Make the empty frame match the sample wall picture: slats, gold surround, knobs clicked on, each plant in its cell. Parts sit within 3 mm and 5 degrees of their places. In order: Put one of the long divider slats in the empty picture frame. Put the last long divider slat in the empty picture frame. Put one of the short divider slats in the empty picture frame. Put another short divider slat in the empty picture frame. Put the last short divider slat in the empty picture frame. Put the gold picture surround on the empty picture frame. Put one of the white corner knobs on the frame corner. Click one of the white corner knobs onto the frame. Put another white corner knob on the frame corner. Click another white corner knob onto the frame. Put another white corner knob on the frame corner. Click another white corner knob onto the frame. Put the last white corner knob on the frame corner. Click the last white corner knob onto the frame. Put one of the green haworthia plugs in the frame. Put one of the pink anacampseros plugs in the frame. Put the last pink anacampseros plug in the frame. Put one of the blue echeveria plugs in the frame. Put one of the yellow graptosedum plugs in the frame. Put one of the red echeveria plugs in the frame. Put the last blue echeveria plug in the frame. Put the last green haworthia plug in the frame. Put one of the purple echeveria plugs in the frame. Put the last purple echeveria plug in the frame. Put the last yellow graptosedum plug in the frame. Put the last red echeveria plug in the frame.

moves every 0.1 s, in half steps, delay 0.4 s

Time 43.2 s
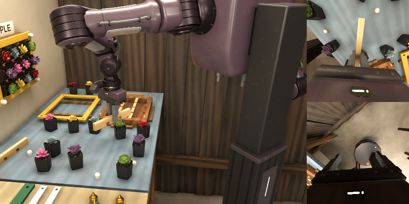C524 R598615573500600501584500445110e638591499 L465627497500600500430500572013e451530429

L510510579501536501500
L510508579501536501500
L511508578500538500500
L510510574500538500500
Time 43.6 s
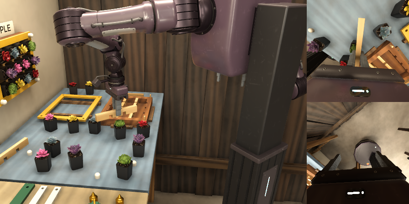C524 R598615574500600500584500445110e638590499 L467630515500600499453501588013e447533448

L508512569503536500500
L507512565503536500500
L507514560501536501500
L507520557500530500500
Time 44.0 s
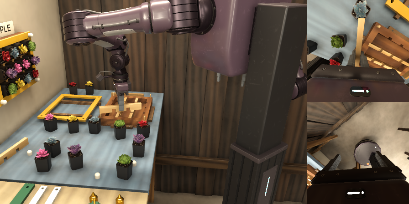C524 R598616574500600500584500445110e638590499 L469632530500600499477501597013e448536466

L506526552500522500500
L505528537
L505522523501504501500
L503510509
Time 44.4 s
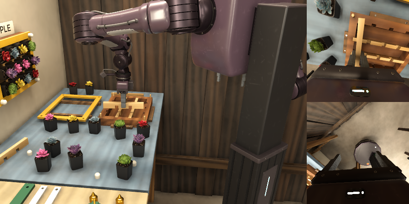C524 R598615574500600500584500445110e638590499 L470636544500600500503500600013e452538479

hold
hold
hold
hold
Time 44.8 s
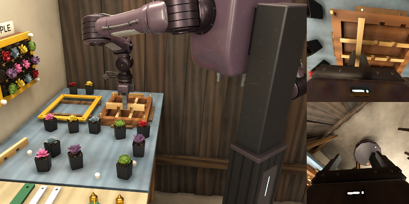C524 R598616574500600500584500445110e638590499 L471641551500600500509500600013e455541486

hold
L500498497
hold
hold
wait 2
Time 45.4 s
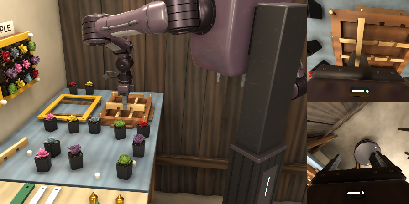C524 R598616574500600500584500445110e638590499 L471641551500600500509500600013e455541486

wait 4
L501502499
L501508499
L500514497
L500518497
L501522499e505504509
L501524499
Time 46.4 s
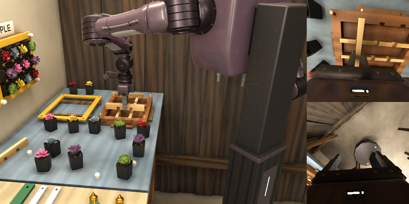C524 R598616574500600500584500445110e638590499 L471642550500600500509500600013e455541486

L501528499
L499532499
L499530499
L499534499500500497500
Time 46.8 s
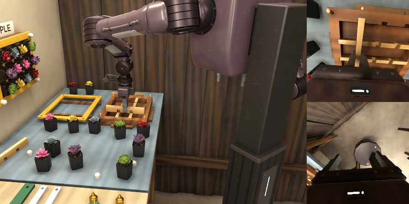C524 R599616574500600500584500445110e638591499 L471646550498600500509500600013e456542487

hold
hold
hold
hold
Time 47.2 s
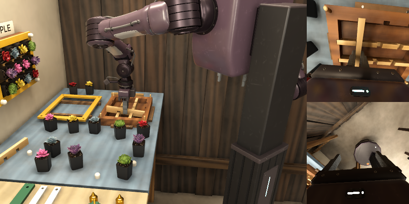C524 R599615573500600501584500445110e638591500 L471648550499600500509500600013e457543488

hold
hold
hold
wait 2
L499524499
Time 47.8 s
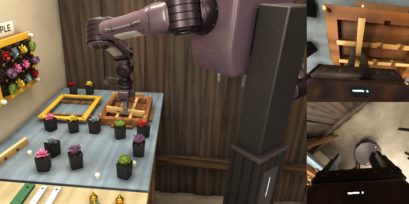C524 R599615573500600501584500445110e638591500 L471648550500600500509500600013e457544488

L499518499
L499502499
L499486499
L499468499
L501454499
L501458499
L501472501
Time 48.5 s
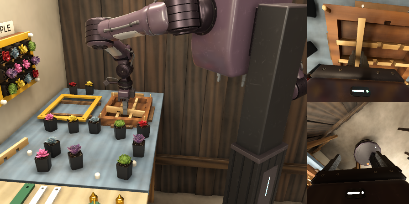C524 R598616574500600500584500445110e638591500 L471648550500600500509500600013e456543487

L501486501
hold
L501494501
hold
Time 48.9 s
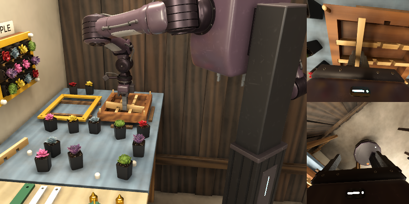C524 R599615573500600500584500445110e638591499 L471641550500600498509502600013e455540486

hold
hold
hold
hold
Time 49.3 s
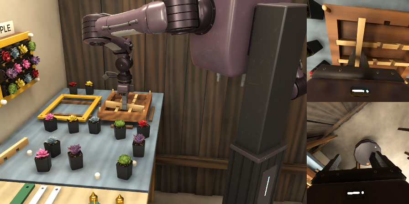C524 R598615574500600500584500445110e638591499 L470641550500600498509502600013e455540486

hold
hold
hold
L503496500506500500500
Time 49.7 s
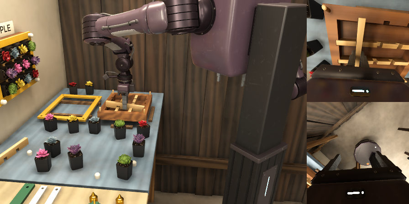C524 R598615574500600500584500445110e638591499 L470641550500600498509502600013e455540486

L503500500
L501504499508500500500
L503504500508500500500
L504502499508500500500
L504500502508500500500
L501492499
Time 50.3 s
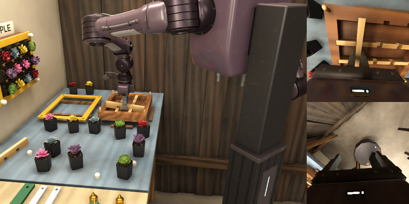C524 R598615574500600500584500445110e638591499 L471643550500600501509499600013e455541485

L501490499506500500500
hold
hold
L503492500504500499500
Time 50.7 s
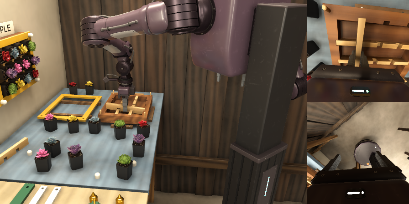C524 R598615574500600500584500445110e638591499 L471644550500600503509497600013e454542484

hold
L501494501506500500500
hold
L501492499
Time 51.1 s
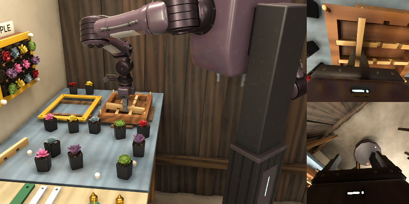C524 R598616574500600500584500445110e638591499 L471644550500600504509496600013e454541483

hold
hold
L503494500
L503496500
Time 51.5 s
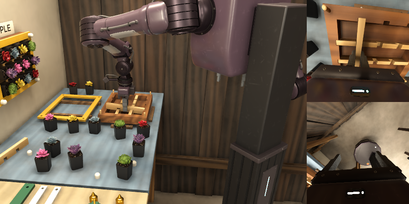C524 R598616574500600500584500445110e638591499 L471644550500600505509495599013e454542483

L501500499
L501502499
L501502499
L501502499
L501502499
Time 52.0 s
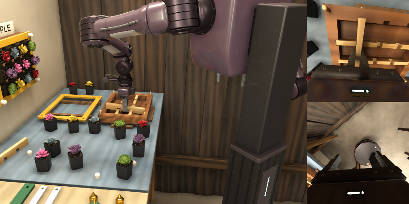C524 R598616574500600500584500445110e638591499 L471644550500600505509495599013e454542483

L503502500
L501500501503500500500
L500498500500500500500
L501498499497500500500
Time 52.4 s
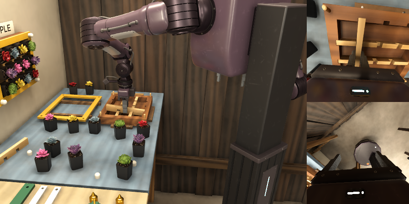C524 R598616574500600500584500445110e638591499 L471646550500600505509495599013e455543483

L501498499496500498500
L501498499496500498500
hold
hold
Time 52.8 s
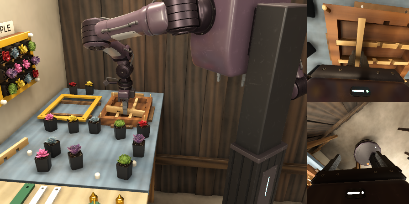C524 R598615574500600500584500445110e638591499 L471648550499600504509496599013e455544484

hold
hold
hold
hold
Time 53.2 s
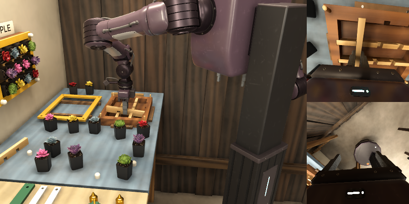C524 R598616574500600500584500445110e638591499 L471648550499600502509498600013e456544486

hold
L501504499496500501513
hold
hold
hold
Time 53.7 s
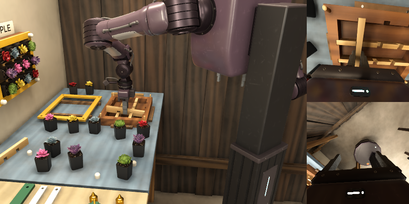C524 R598616574500600500584500445110e638591499 L471648550500600501509499600013e456544486

hold
hold
hold
L500494497
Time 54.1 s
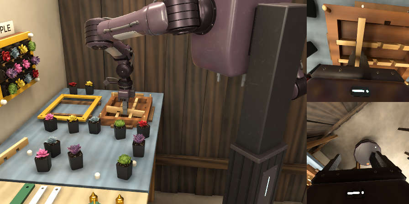C524 R598616574500600500584500445110e638591499 L471648551500600500509500600026e457544487

L499490499
L492486500
L482482501500500503500
L466484502500500506500
L455492502500500508500
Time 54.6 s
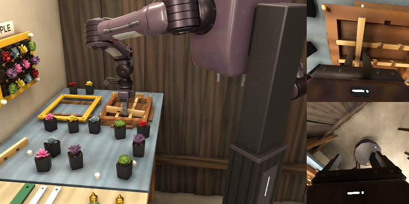C524 R598616574500600500584500445110e638591499 L471648551500600500509500600026e457544487

L452498502501500510500
L453498503501500510500
L465498501501500507500
L480498500501500504500
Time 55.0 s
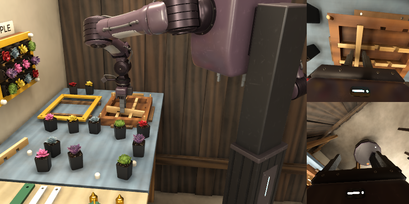C524 R598616574500600500584500445110e638591499 L465645551497600500509501600026e456542487

L493500498
hold
L501498499
L501498499
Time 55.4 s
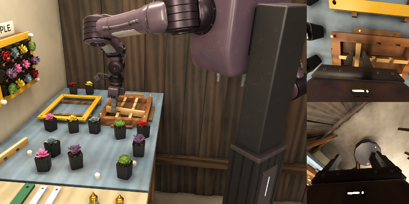C524 R598616574500600500584500445110e638591499 L456645552491600501509500600026e456541486

hold
hold
hold
hold
hold
L501498499500500500474
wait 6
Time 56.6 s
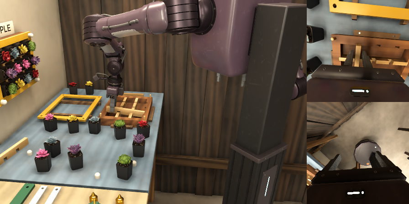C524 R598616574500600500584500445110e638591499 L455645552490600501509500600026e456541487

hold
L501500499
L501504499501500499500
L501508499500500497500
L501512499500500494500
L501514499500500492500
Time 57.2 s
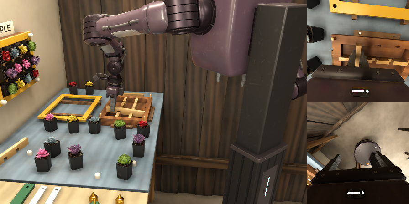C524 R598615574500600500584500445110e638591499 L455645552490600501509500600013e456541487

L501510499499500493500
L501504499500500492500
L501502499502500493500
L500500497499500496500
